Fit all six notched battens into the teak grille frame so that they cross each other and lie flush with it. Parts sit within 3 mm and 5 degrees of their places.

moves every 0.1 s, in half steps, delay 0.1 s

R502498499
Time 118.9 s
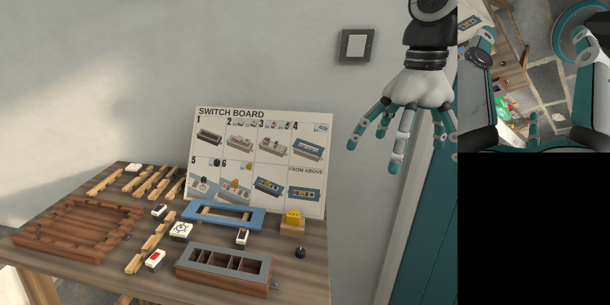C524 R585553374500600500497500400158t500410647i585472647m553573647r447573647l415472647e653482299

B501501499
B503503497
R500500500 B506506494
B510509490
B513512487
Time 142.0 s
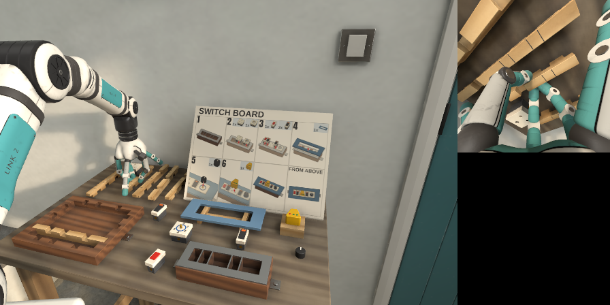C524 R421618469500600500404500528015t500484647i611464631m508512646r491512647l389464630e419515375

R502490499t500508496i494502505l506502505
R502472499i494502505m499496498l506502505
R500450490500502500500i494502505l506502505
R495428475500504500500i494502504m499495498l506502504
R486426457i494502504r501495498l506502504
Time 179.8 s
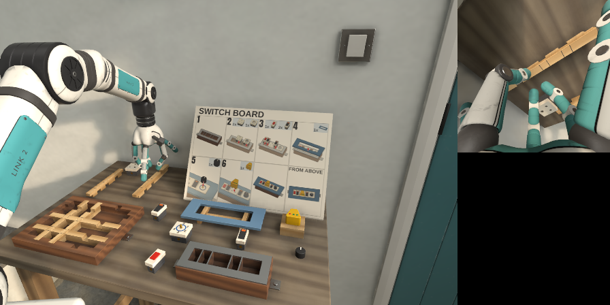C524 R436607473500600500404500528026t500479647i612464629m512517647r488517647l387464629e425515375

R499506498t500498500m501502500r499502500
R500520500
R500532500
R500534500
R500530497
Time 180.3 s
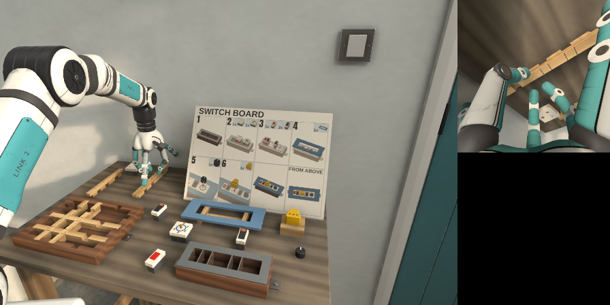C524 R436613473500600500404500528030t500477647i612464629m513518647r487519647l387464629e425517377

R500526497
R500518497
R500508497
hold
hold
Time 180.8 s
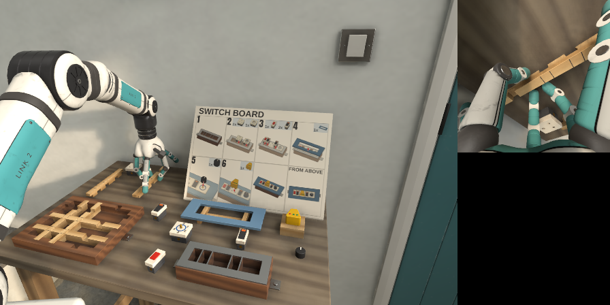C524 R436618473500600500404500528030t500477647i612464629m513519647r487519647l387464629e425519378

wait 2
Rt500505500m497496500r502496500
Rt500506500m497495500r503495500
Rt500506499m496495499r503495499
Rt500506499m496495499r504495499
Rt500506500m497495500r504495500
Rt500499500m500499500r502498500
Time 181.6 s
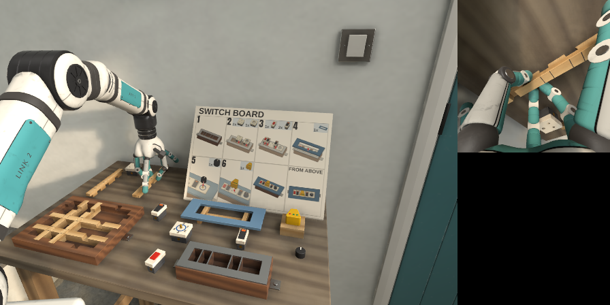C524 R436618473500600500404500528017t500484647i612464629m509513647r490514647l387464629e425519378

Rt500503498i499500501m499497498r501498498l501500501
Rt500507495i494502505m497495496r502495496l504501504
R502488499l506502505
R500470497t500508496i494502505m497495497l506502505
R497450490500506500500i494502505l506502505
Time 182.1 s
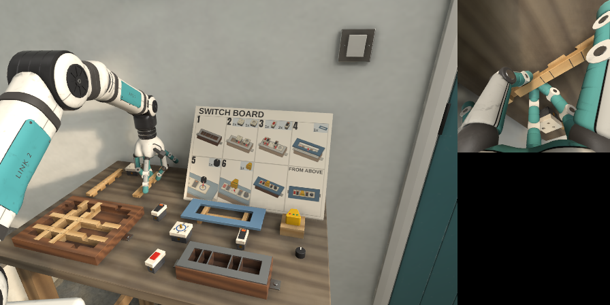C524 R436616473500600500404500528014t500484646i607465634m508512646r492512646l392465633e425518377

R491434476500516500500i494502505m498495498l506502505
R482434456500532500500i494502504r501495498l506502504
R471446433498550501500i494502504l506502504
R464464421498564501500i493502504m499494497l506502504
R461480418500568500500i493502504l507502504
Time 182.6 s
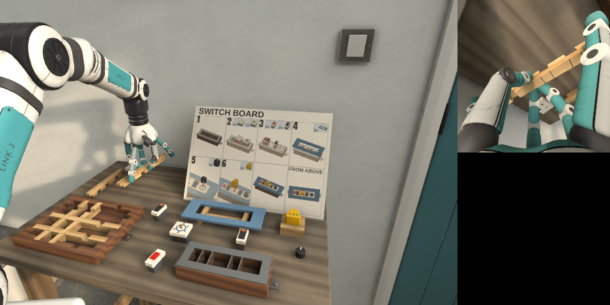C524 R430601462500600500417500555014t500485646i599468640m508513647r491513646l400468639e422503364

R463490417500570500500i494502503l507502504
R463492417498570501500i495502503l506502503
R463494417498570501500i495501502l505502502
R463494417498570501500
R463496417498568501500
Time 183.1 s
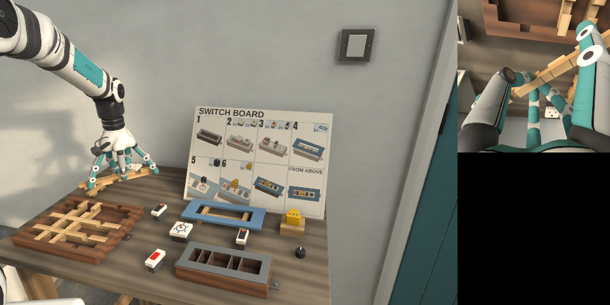C524 R419599439500600501469499595014t500485646i590471645m508512646r492512646l410471644e418490346

R461502418498568501500
R466514427498562501500
R474530441498552501500
R484540459498534501500r500495498
R493540479498516501500
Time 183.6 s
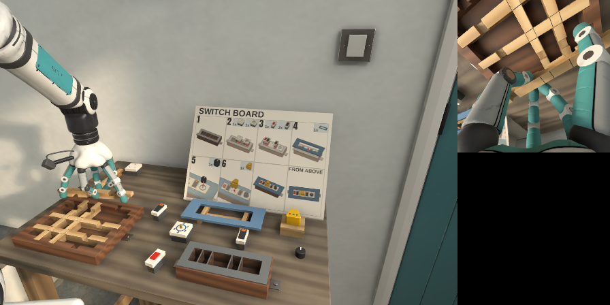C524 R410604420500600500524500597014t500485646i589471645m508512646r492512646l411471645e415486335

R499530493
hold
R502500499
Rm500494498
hold
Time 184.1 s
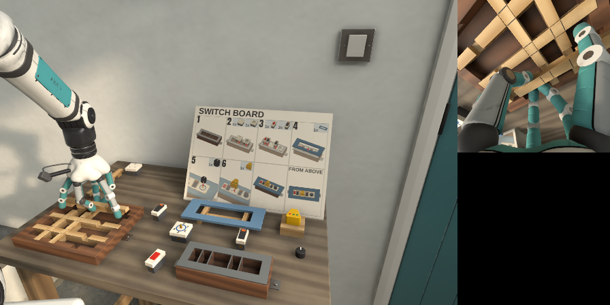C524 R409609419500600500528500596014t500484647i589471645m508512646r491512646l411471645e415486337

R502502499t500506497i502500500m501495498r499496499l499500500
R502506499i504499499l497499499
R502508499t500505498i505499498m501496499l495498498
R503508497i505498497r499497499l494498497
R502506499t500505498i506498496m501497499l494498497
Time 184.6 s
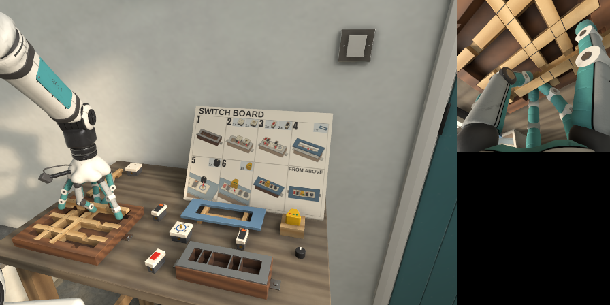C524 R409611419500600500528500596015t500484647i593470644m509512647r491512646l407470643e415487338

R500504500i506498496l495498497
R501504502i505499497l495498497
R503504500t500504498i504499498r499498500
R503504497i503499498m500497499l497499498
R502504493
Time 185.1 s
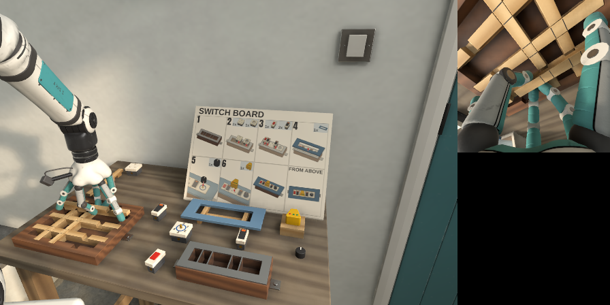C524 R410613420500600500528500596015t500484647i601467639m509512647r491513647l400467639e415487339

R502502496i501500499l498499498
R501502502
R501502502i501500499r500497499
R500502497l499500499
R499502496
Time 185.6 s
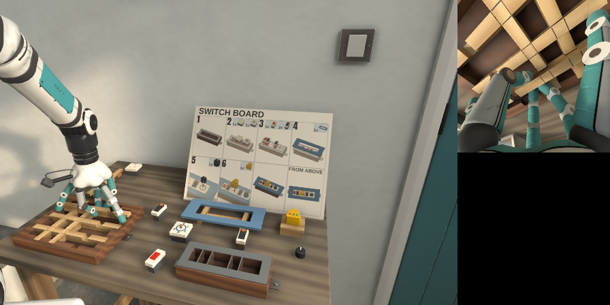C524 R410614420500600500528500596016t500484647i602467638m509512647r490513647l398466637e415488340

R500504500
R501506502
R500506497
R501504494
R502506496
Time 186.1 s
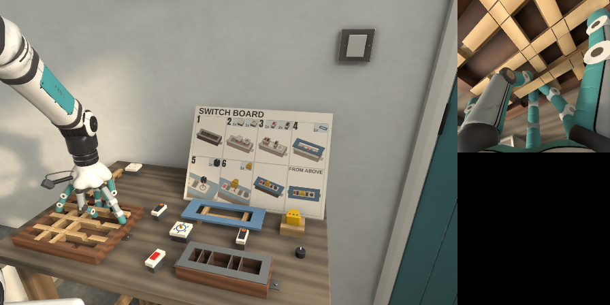C524 R409615419500600500528500596015t500484647i602467637m509513647r490513647l397467637e415488341

hold
R502502499i501499500m502498500l499500500
hold
hold
R502502499
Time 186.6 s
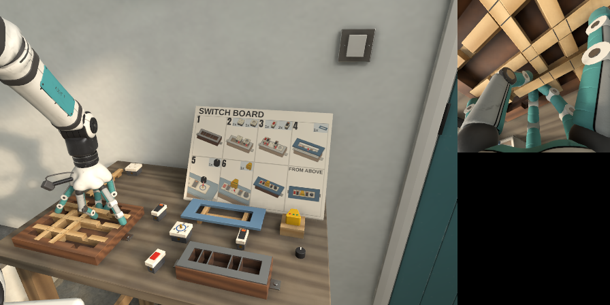C524 R409616419500600500528500596015t500484647i604466637m508512646r490513647l396466636e415488341

R503504497i502500499
R502504496
R501504494i503499498r500497498
R502504496
R502502499
R501502502
R503502503
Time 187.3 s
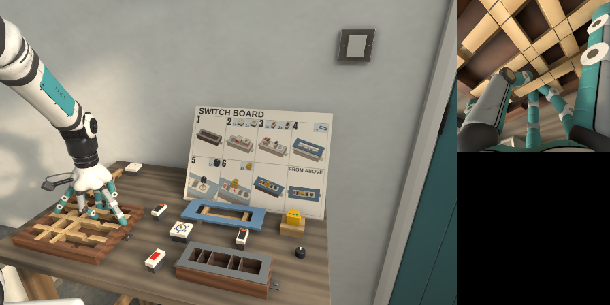C524 R409616419500600500528500596015t500484647i607465634m507512646r490512646l395466636e415488341

R502502499
R500502497
R499502496
hold
R500502497
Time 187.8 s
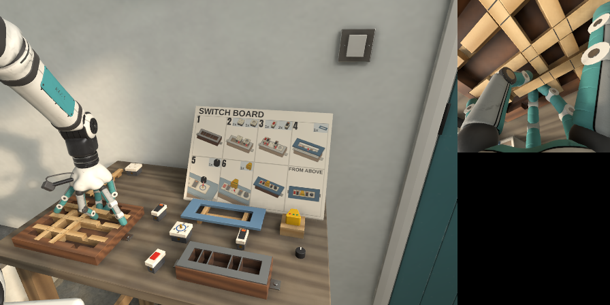C524 R409616419500600500528500596015t500484647i607465634m507512646r490512646l395466636e415488341

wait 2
Rt500502499m501499500r500499500
Rt500501500m500501500r500499500l500500501
Rt500499500r500501500
Rm501501500r499501500l501500500
Rt500499499m502501500l501500500
Rt500498500m503502500r499502500
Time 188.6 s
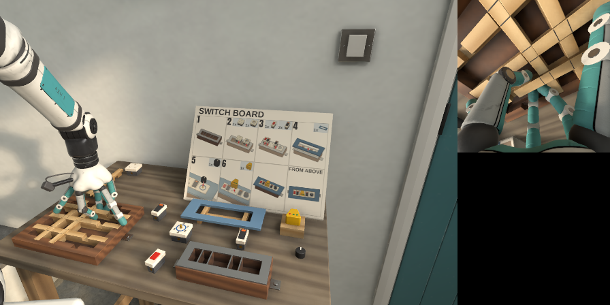C524 R409616419500600500528500596016t500482647i607465634m506513646r490513646l394466636e415488341

Rt500496500m504504501r497504500l501500500
Rt500497500m505504501r496504500l499500499
Rr496505501l500500499
Rm505504502l499499499
R501494502m506504502r497505501l500499499
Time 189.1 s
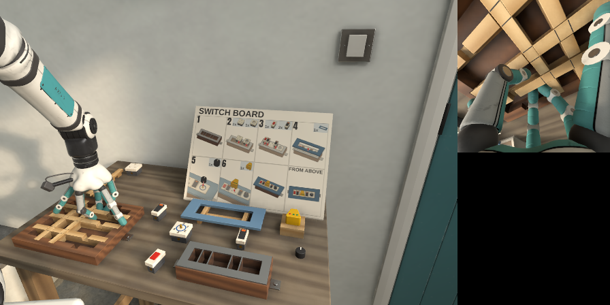C524 R409616419500600499528501596022t500479647i608465634m508515645r488515645l395467636e415488341

R501482502l499499498
R500466503501502502500m505503502r497504501l498499497
R500450503501504502500m502501501r500499501l494498495
R500434513500512500500i502499498m500499500r502497500
R500422528500526500500i503499497m499499500r503497500
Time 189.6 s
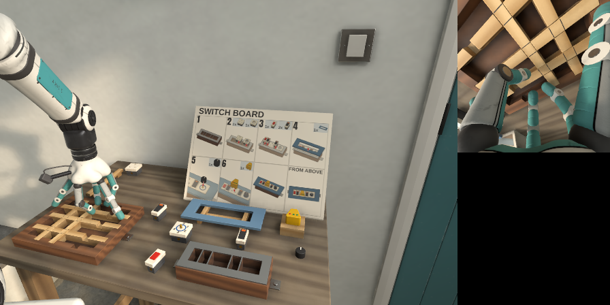C524 R409608420500600500531500595029t500479647i608465634m513518647r485518647l397466638e415486336

R494432543500538500500t500501500i504499496m499499500
R490458554500548500500i504499497r501500500
R487482565500556500500l496499497
R483496574500564500500
R481504578500568500500l496499497
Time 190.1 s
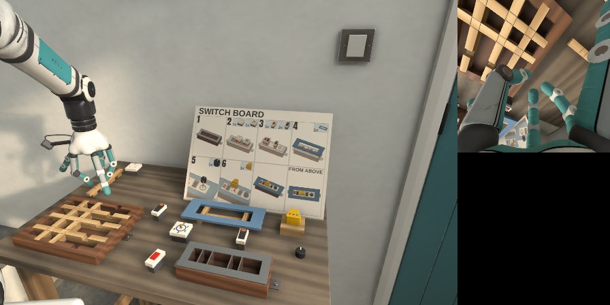C524 R407595435500600500568500573025t500480647i612463629m512517647r488516646l394466635e414490345

R480508579501568502500l496499496
R480508579501568502500l496499496
R482508579502568499500
R483512576502568499500l494498494
R481514575501566502500
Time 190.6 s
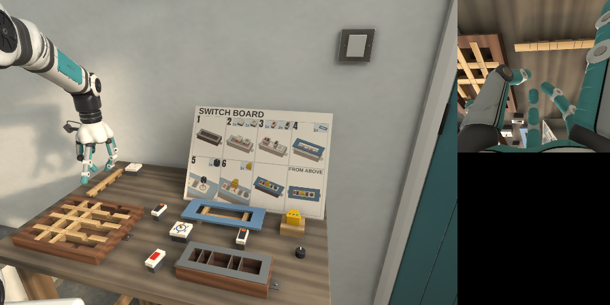C524 R401598457500600499599500517025t500480647i613463629m512517647r488516646l392465634e411503364

R483516568501558502500
R488520554503546500500l496498496
R491526533503530500500
R499532514503514500500
R501526504l496499496
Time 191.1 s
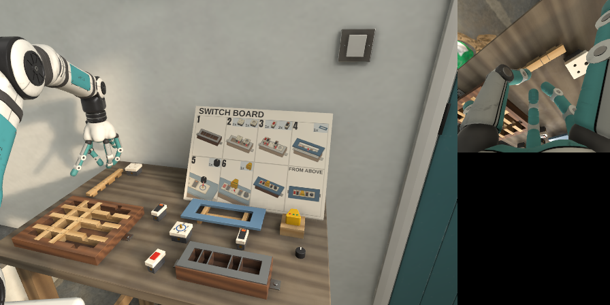C524 R397604472500600500597500474025t500480647i613463629m512517647r488516646l390464632e409515375

R502510499500502500500
Rl497499497
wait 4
R503498497
hold
hold
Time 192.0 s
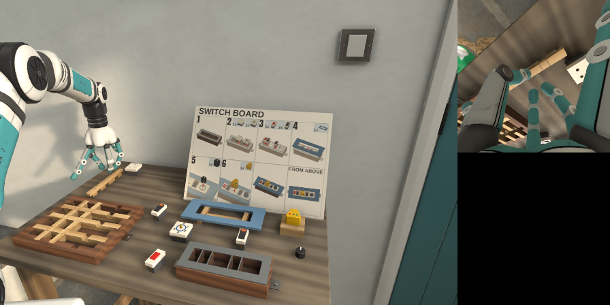C524 R397607472500600500596500473025t500480647i612463629m512517647r488516646l389464631e409515375

hold
R503512497t500497500m501502500r499502500
R503528497
R503536497
R502532499
R502528499
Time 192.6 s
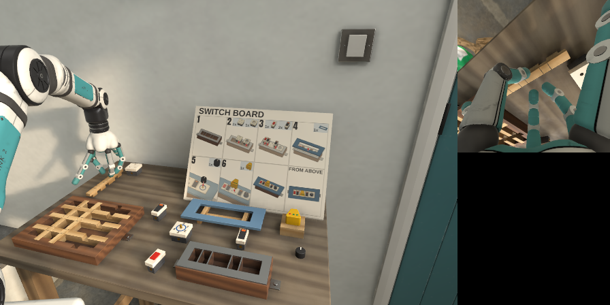C524 R397613472500600500596500473030t500477647i612463629m513519647r487518646l389464631e409517377

R502524499
R503512497
R502502499
hold
hold
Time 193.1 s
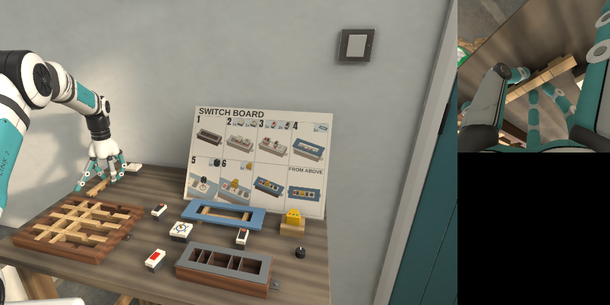C524 R397618472500600500596500473030t500477647i612463629m513519647r487518646l389464631e409518378

Rt500503500m499498500r501499500l499500499
Rt500506500m497496500r503496500
Rt500506500m497496500
Rt500506500m497495500r503496500l498499498
Rt500506500m497495500r503496500
Rt500506500m497495500r503496500
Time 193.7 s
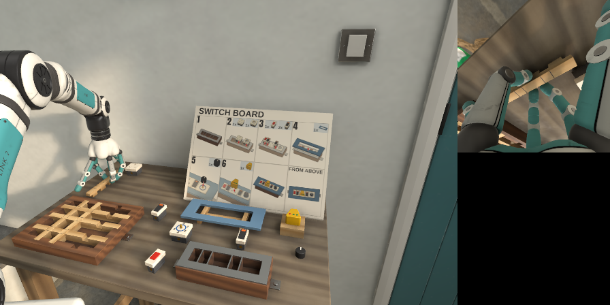C524 R397618472500600500596500473018t500484647i612463629m510514647r490514647l389464631e409518378

Rt500502499m499498499r501499500
Rt500505496i499500501m498496497r502497497l499500499
Rt500509494i495501504m496493495r503494496l503501502
Ri494502505m496494496l506502505
R503494497t500508496i494502505m497494497l507502506
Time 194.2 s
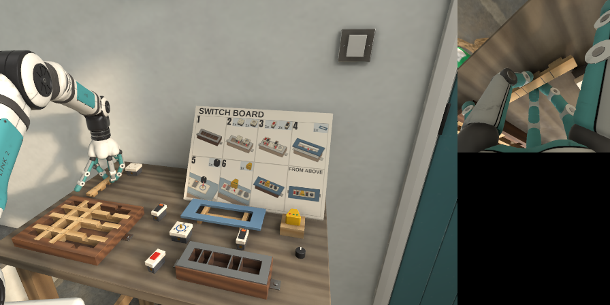C524 R397618472500600500596500473015t500485647i610464632m508513647r491513646l392465633e409518378

R503478497i494502505m498494497l505502504
R502458496500496500500i494502505l503501502
R502440483500480500500i494502504
R504432471500464500500i494502504r502495497l502501501
R507438458501448502500i494502504l503501502
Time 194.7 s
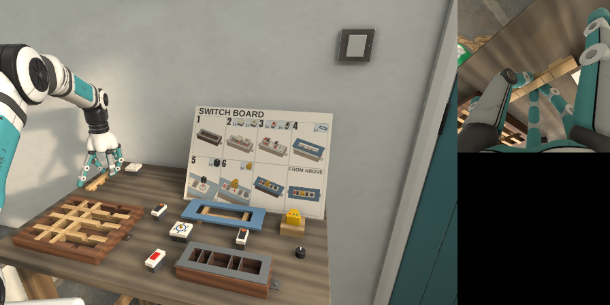C524 R398608470500600500599500483014t500485647i600467639m508513647r491513646l400467640e409512372

R509454448500434500500i494502504m499494497l504501503
R513472443500430500500r501495498l504501503
R514482442500428500500l502501501
R517488439498428501500l498499498
R517492439497428500500
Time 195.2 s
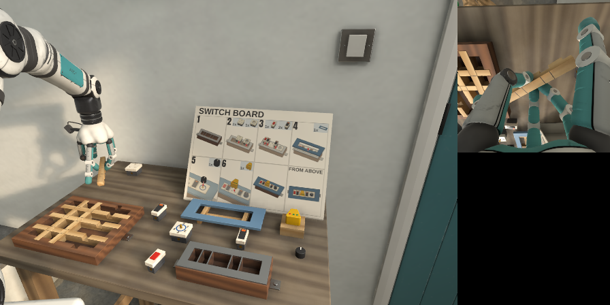C524 R400599456500600501590500544015t500485647i594469643m508513646r491513646l405469643e411499359

R516494440499428498500
R516494440500428500500
R517494439500428500500
R519496441500428500500
R517496442500428500500
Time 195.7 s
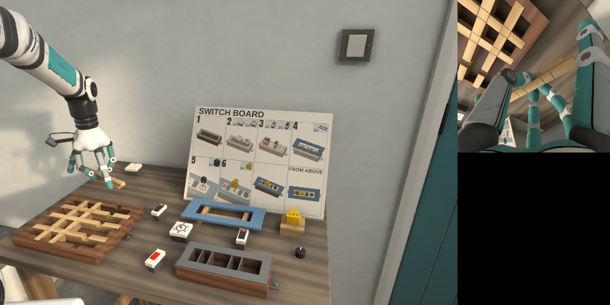C524 R404598439500600501541499591015t500485647i594469643m508513646r491513646l406469644e413491346

R516496440499428498500
R516496440497428500500m499494498r500494498
R516496440498428501500
R516496440500428500500
R517498439500428500500
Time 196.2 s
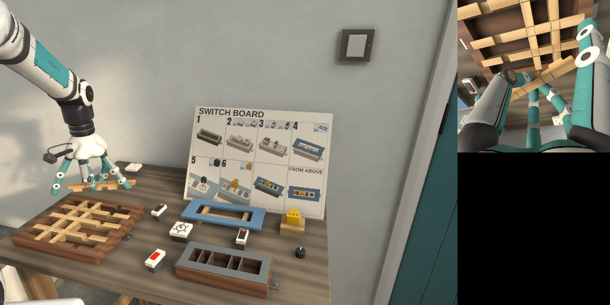C524 R408597423499600500474499596015t500485647i594469643m508513647r491513646l406469644e415485333

R517500439500428500500
R517502442500428500500
R516506440499428498500
R516514440499430498500
R514528447500438500500
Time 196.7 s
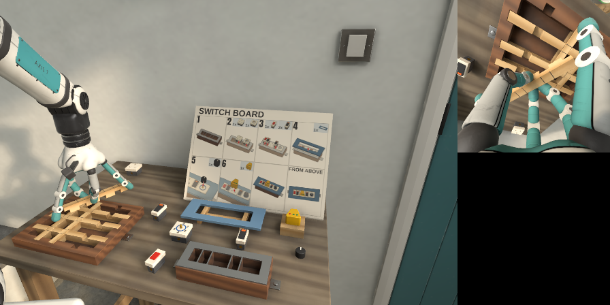C524 R412599407500600500419500558015t500485647i594469643m508513647r491513646l406469644e417482320

R513538456500448500500
R510542474499468498500
R504538489500486500500m500493497
R502524496
R502506499500500500500
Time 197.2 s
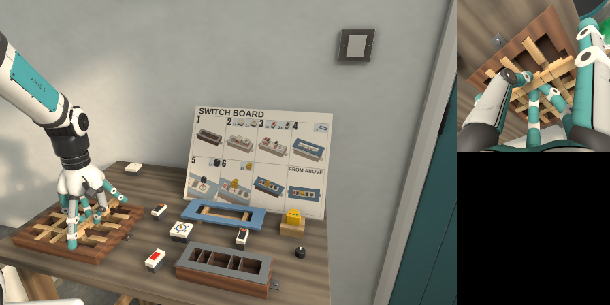C524 R414609399500600500404500528015t500485647i594469643m509513647r491513646l406469644e417482321

hold
hold
R502502499m501495498
R500506500t500507496i501500499r499495498l494498496
R502508499t500506497i502499498m501496499r499496499l492498495
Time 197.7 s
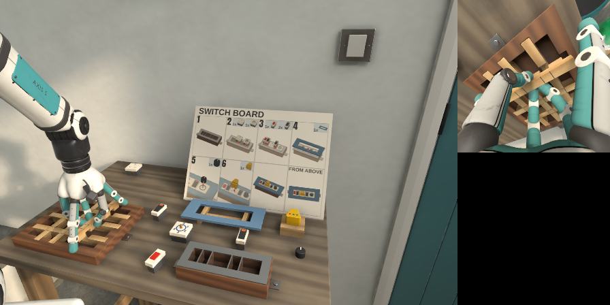C524 R414610400500600500404500528015t500485647i594469643m509513647r491513646l406469643e417482322

R503506497i503499498l492498494
R502504499t500505498i503499498m501497499r499497499l493498495
R498504501i503499498l494498496
R498506501i504499498
R500506497i504499497l495499496
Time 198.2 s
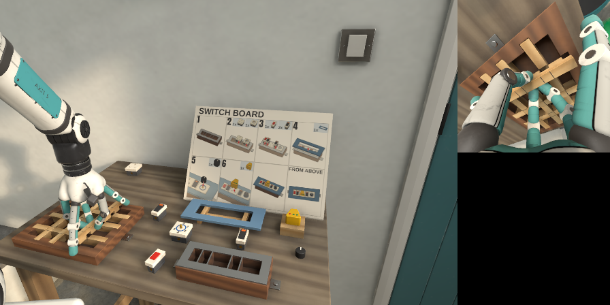C524 R414612400500600500404500528015t500485647i597468641m509513647r490513647l397467638e417482323

R503504495i503499498
R505504496i502499498r500497499l499500499
Ri502499498l501500501
R500502500l502500501
R500502500i502500499l501500501
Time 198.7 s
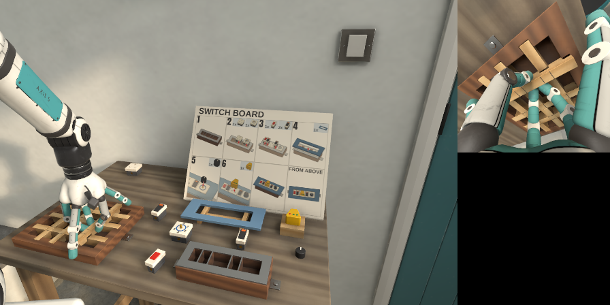C524 R414613399500600500404500528016t500485647i601467638m509513647r490513647l395466636e417483324

R503504500l499500499
R503504500l500500499
R498502501m500497499l498499498
R500502500
R503504497
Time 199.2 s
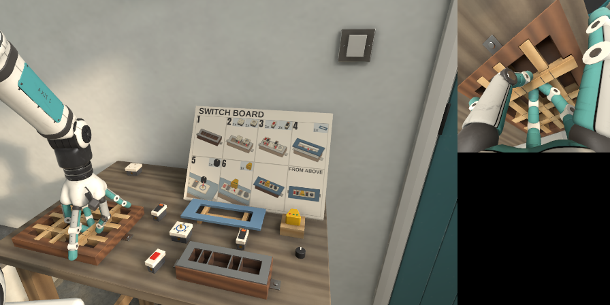C524 R414614400500600500404500528016t500485647i603467637m509513647r490513647l397467638e417483325

R503504497
R502504499
hold
hold
Rt500504498m500498500r499498500l498499498
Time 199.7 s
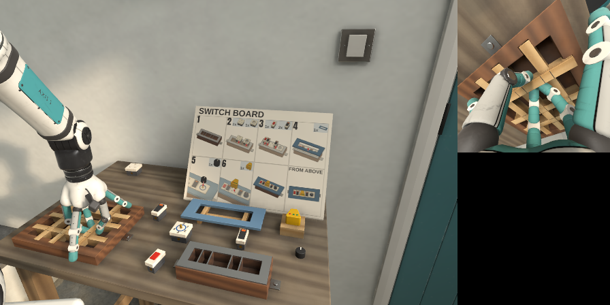C524 R414615400500600500404500528015t500485648i603467637m509513647r491513646l396466636e417483325

Rt500501499m500499500r500499500l499500499
Rt500499500m500501500r500501500l499500500
Rm501501500r499501500
Rt500499500
R500500497t500499500m502501500r498501500
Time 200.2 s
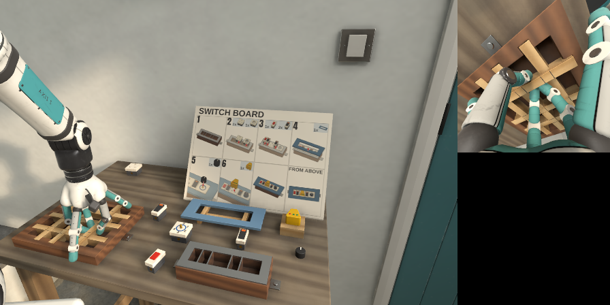C524 R414615400500600500404500528017t500483648i603467637m509514647r492514646l396466636e417483326

Rt500497500m503503500r496503500l502500501
Rt500496499m505505500r495505500l502501502
R502500499t500497500m506506501r495505501
Rr495505502l500500501
R502498499m507505502r495505502
R502486499m507505503r494505503l499499499
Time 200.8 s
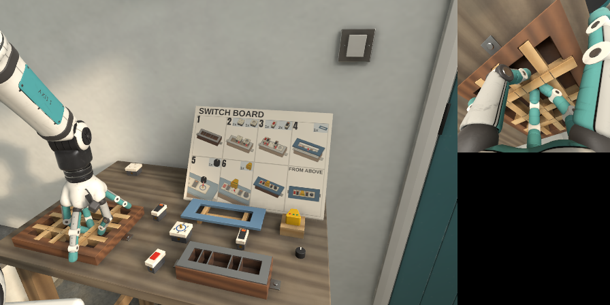C524 R414615400500600500404500528023t500479648i603467637m510516645r490516645l397467638e417483325

R502468499
R500444500m506503503r495502502
R500420497i503499497m500499500r500499500l495499496
R500404497t500500499i506498495m497497499r503497499
R502398499i508497494m496496499r503497499l492498493
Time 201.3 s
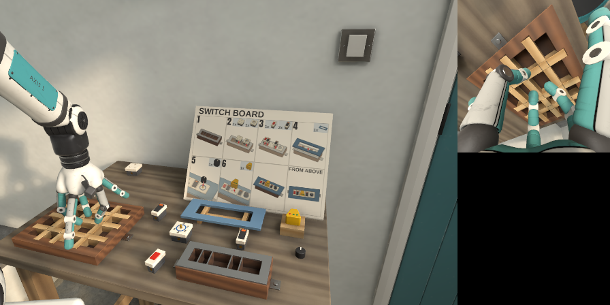C524 R414601399500600500404500528031t500479648i604466636m516520648r485520647l396466637e417481313

R503418500
R503446500t500501500i504499497l493498494
R503474500l493498494
Ri501500499l496499496
Rl498499498
